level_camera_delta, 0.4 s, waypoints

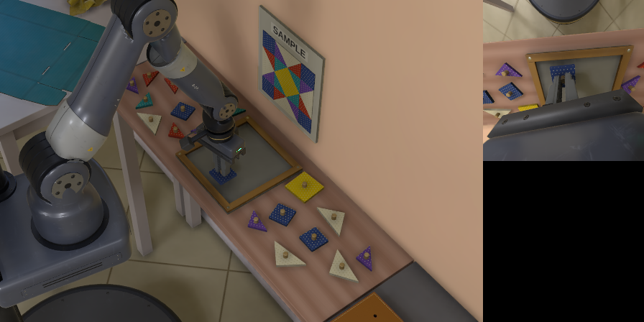R -60 1433 1219, 2 100 0, -74 1 67, 9. Base. Camera 1496, -1 76 65, 100 1 0

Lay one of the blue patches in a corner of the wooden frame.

R450505575501500500491 B500500500
